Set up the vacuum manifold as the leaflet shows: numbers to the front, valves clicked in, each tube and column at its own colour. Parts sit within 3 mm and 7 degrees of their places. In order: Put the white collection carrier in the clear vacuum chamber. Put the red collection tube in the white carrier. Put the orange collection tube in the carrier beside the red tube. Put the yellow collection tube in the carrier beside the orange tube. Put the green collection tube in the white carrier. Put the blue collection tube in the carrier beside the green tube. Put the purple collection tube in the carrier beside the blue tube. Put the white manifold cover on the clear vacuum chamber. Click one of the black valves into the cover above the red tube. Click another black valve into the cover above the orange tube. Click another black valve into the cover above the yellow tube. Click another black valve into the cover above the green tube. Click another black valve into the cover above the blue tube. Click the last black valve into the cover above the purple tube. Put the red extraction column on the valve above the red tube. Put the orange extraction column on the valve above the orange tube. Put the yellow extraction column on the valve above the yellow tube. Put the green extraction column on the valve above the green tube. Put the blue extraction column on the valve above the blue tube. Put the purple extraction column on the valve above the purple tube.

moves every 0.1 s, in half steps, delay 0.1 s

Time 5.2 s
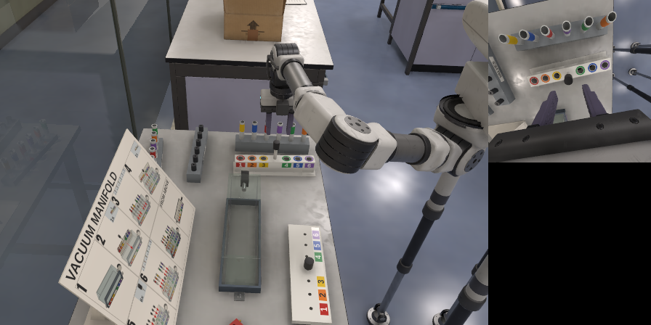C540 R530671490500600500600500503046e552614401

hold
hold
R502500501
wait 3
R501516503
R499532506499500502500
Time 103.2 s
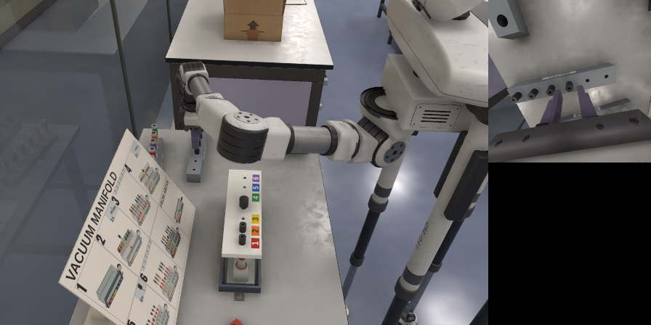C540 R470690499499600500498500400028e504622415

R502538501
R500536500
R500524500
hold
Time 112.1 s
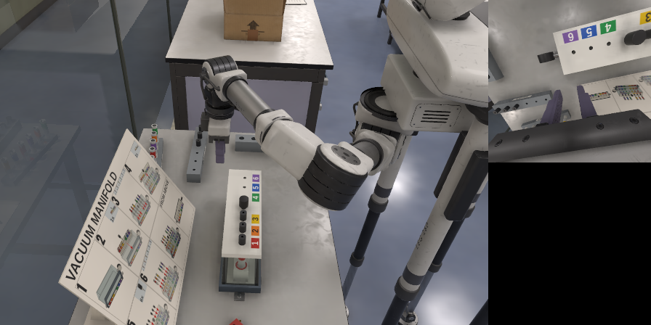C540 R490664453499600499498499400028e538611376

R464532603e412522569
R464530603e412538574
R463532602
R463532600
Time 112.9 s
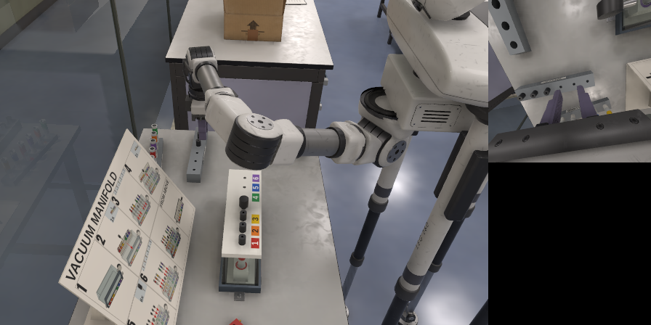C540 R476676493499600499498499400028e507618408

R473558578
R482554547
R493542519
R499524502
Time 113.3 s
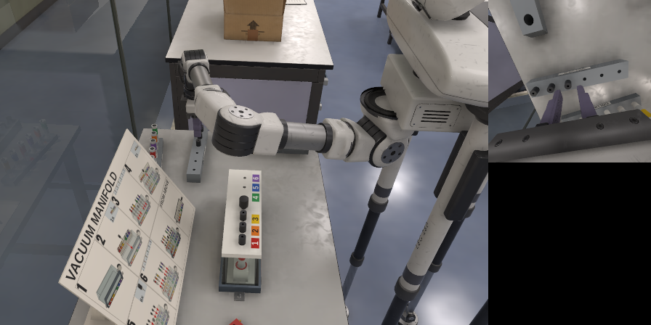C540 R470687509499600499498499400028e500624423

hold
hold
hold
R500514500
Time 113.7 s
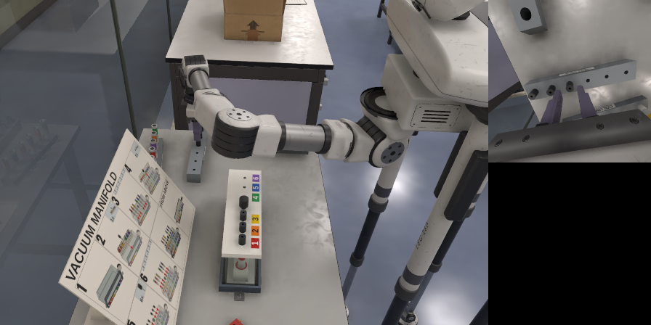C540 R470690509499600500498500400028e500626423

R500528500
R501538498
R501536498
R500524500
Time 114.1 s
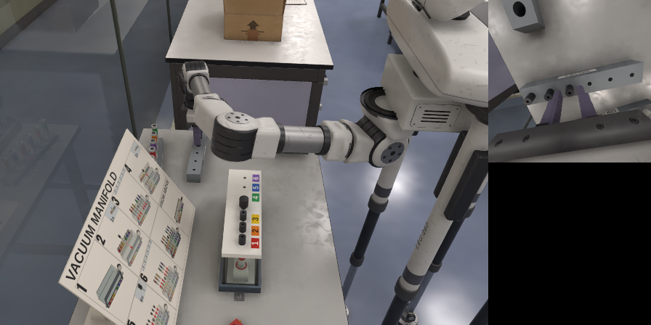C540 R470694509499600500498500400028e500628423

hold
hold
R501500498500500500472
hold
R500500500
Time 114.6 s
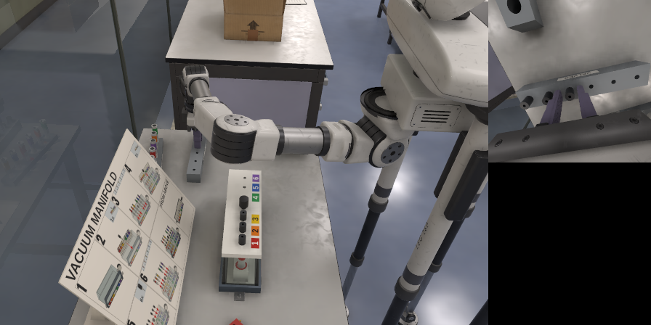C540 R470697509499600500498500400028e499630423

hold
hold
hold
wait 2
R500482500
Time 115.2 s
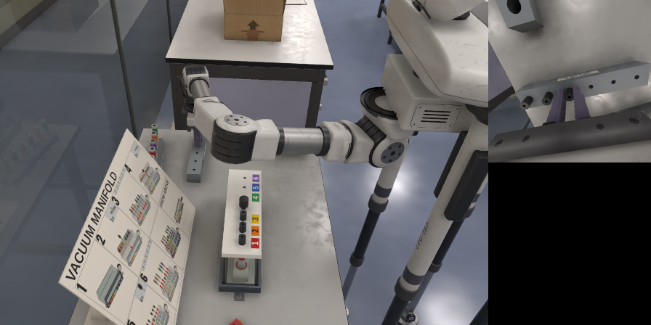C540 R470697509499600500498500400015e499630423

R500460500
R498428499
R500404496
R507392481
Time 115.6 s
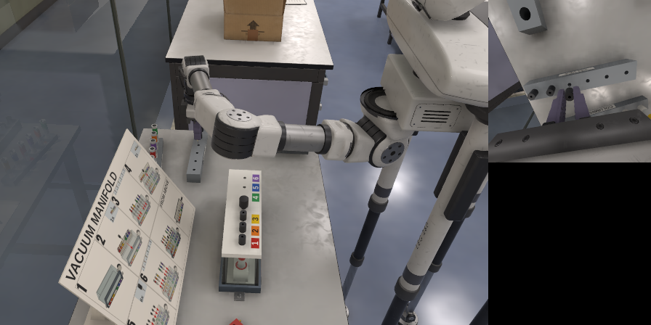C540 R470688509499600500498500400015e500626423

R516398461
R528420433
R537442411
R545464397
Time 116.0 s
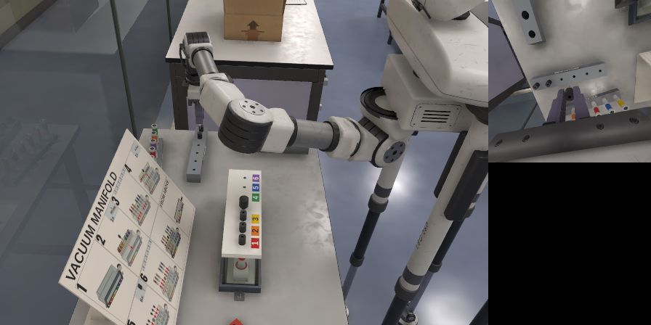C540 R474669500498600500498500400015e505616416

R546478393
R547488392
R548490390
R548492390
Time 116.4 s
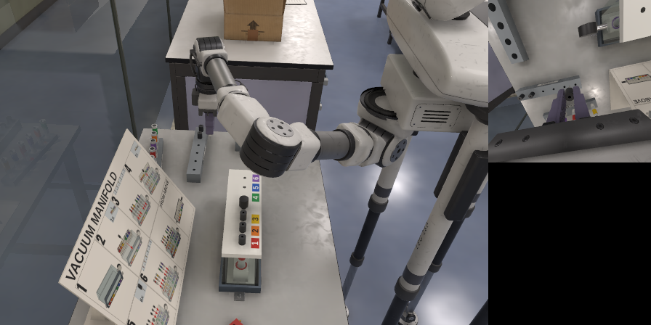C540 R483665478498600500498500400015e516614397

R548492390
R547492389
R547492389
R548492390e601518426
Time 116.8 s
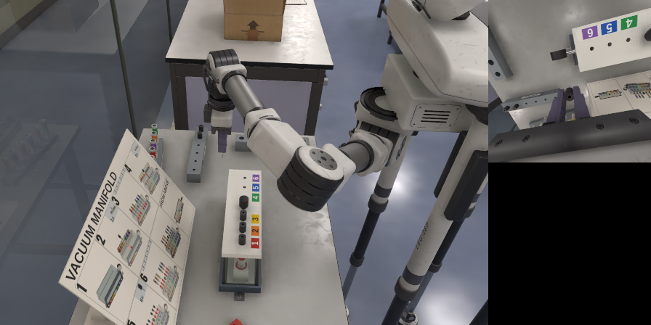C540 R493663456498600500498500400015e532616378

R548494390e607520434
R547496392e609524442
R544500399e610516453
R533506424e593492472
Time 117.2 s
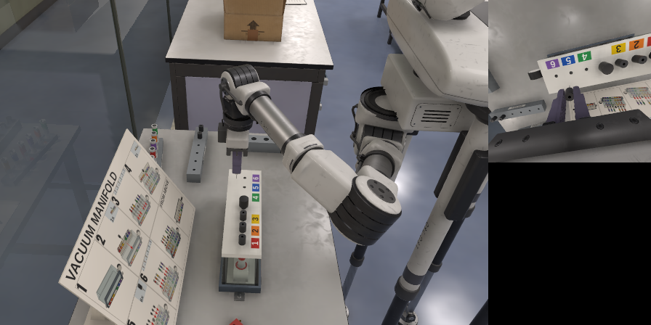C540 R502662435499600500497500400015e554620365

R520512454e561488487
R508512480e528496494
R502508492
hold
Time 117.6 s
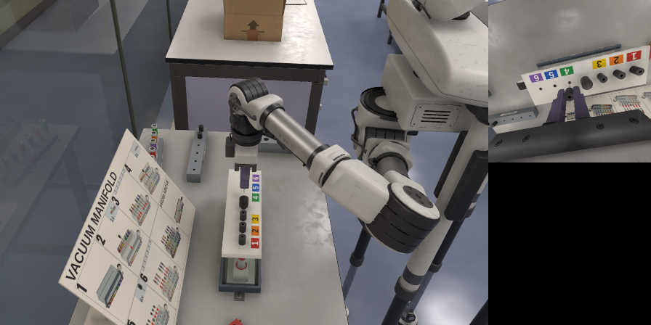C540 R506663426499600499498499400015e567620361

hold
hold
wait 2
R499512502
R501524503
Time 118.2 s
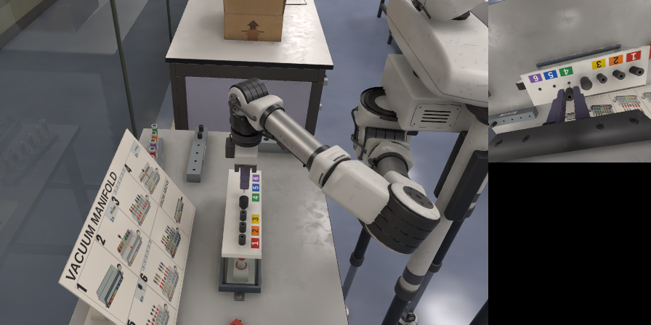C540 R506664426499600499498499400015e567620360

R501532503
R500530500
R500526500502500501500
R500522500
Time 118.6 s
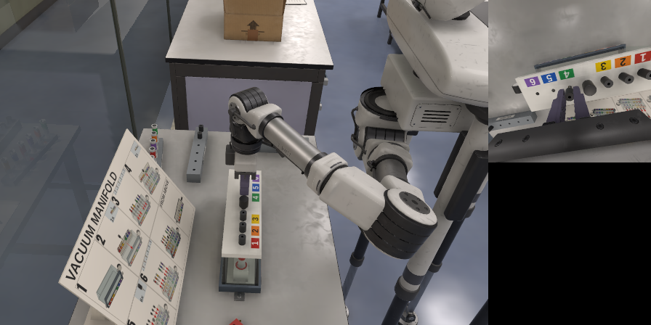C540 R506670426499600499498499400015e567622360

hold
hold
R500500500
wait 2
R500514500
R500526500
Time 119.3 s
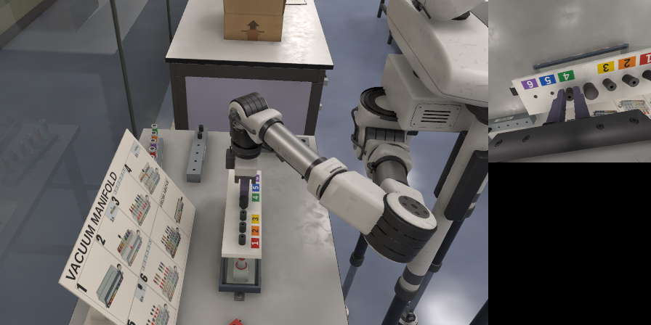C540 R506672426499600500497500400015e567624359

R500526500
R499522502
R499514502
R500504500
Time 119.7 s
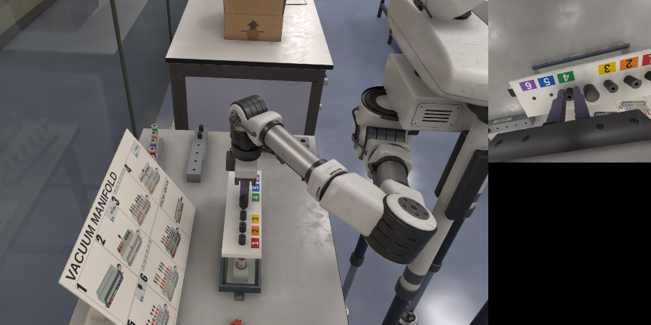C540 R506673426499600499498499400015e567625359

R500498500
R500496500
hold
hold
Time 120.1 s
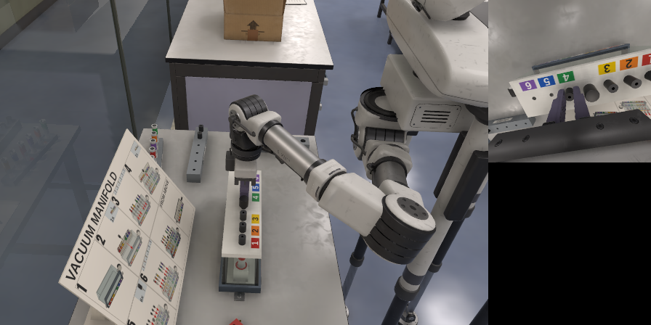C540 R506673426499600499497499400015e567625359

hold
R499500502
R500502500500500500510
R500502500500500500506
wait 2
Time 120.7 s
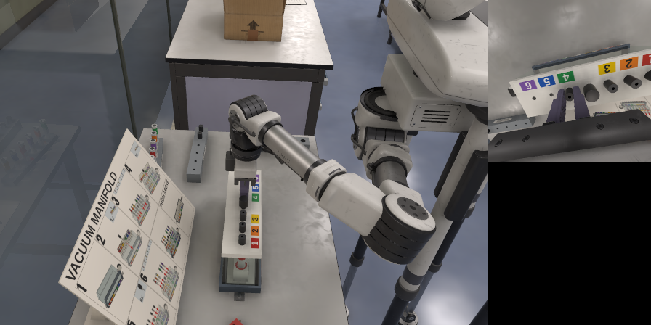C540 R506673426499600500498499400015e567625359

hold
hold
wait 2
R500486500
R499466502500500500507
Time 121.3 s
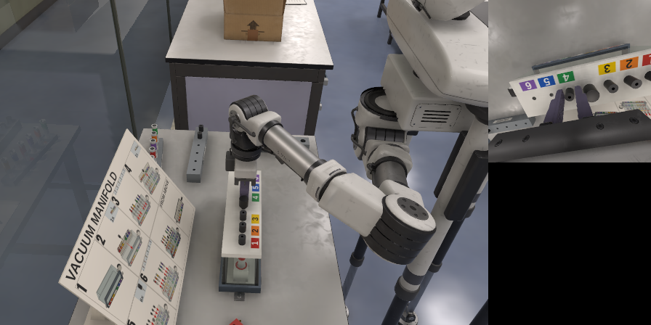C540 R506673426499600500498500400021e567625359

R491436504
R481424510
R459454535e449460525
R444500561
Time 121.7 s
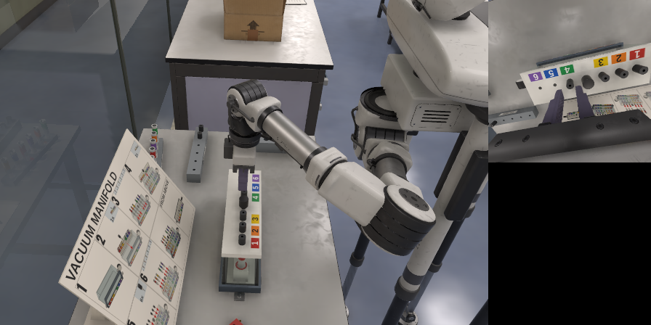C540 R504663427499600500498500400028e565620361

R438534580
R443542588
R451542594
R456540597
